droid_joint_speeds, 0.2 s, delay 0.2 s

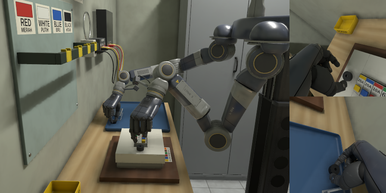R joints 40 67 -85 50 101 -57 -60, 613 -224 20, 0 0 -100, 51 86 0, 9, tips 15 30 125, 15 64 125, 7 44 72, -10 40 64, -21 39 58. L joints -21 27 9 108 -40 -111 43, 470 218 133, 0 0 -100, -59 -81 0, 22, tips 15 -21 124, 15 -72 125, 6 -44 74, -10 -40 66, -21 -39 60. Torso joints 595. Base. Camera 468 980 483, -1 -96 -26, -100 1 2

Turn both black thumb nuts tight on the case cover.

[0.09, 0.22, -0.10, 0.26, 0.08, -0.05, 0.24, 1.00, 0.000, 0.000, 0.000, 0.000, 0.000, 0.000, 0.000, 0.000, -0.007, 0.000, 0.000, -0.007, 0.000, 0.000, 0.000, 0.00, 0.01, 0.00, 0.01, -0.01, -0.01, -0.01, 0.77, 0.000, 0.000, 0.000, 0.000, 0.000, 0.000, 0.000, 0.000, 0.000, 0.000, 0.000, 0.000, 0.000, 0.000, 0.000, -0.004, 0.000, 0.000, 0.00]
